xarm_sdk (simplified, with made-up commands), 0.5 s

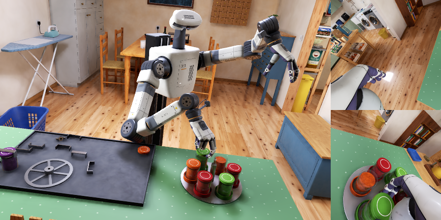R 500 -339 103, 0 0 -100, 99 -15 0, 50, tips 16 15 124, 24 80 125, 6 80 125, -10 43 56, -22 42 51. L 629 -19 415, 0 0 -100, -100 0 0, 96, tips 15 12 123, 21 -106 124, 4 -106 125, -13 -107 122, -28 -104 102. Base. Camera 920 -1146 684, -57 71 -42, 75 65 9
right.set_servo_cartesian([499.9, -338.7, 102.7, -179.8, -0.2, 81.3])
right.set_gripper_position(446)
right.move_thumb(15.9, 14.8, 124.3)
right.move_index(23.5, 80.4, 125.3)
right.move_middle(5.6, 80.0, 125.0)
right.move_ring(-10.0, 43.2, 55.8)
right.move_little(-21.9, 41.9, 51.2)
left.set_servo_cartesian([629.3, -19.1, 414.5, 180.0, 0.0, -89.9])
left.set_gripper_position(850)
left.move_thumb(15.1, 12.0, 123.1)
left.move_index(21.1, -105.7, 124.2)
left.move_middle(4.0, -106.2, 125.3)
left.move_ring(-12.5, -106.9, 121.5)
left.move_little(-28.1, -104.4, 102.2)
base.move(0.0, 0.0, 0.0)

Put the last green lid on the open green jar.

right.set_servo_cartesian([498.6, -338.5, 84.7, -180.0, 0.3, 80.8])
right.set_gripper_position(322)
right.move_thumb(16.0, 19.8, 123.9)
right.move_index(23.0, 76.9, 125.3)
right.move_middle(5.6, 77.0, 125.0)
right.move_ring(-10.2, 43.1, 55.6)
right.move_little(-21.3, 41.5, 51.5)
left.set_servo_cartesian([629.3, -19.0, 414.5, 180.0, 0.0, -89.9])
base.move(0.1, 0.0, 0.0)
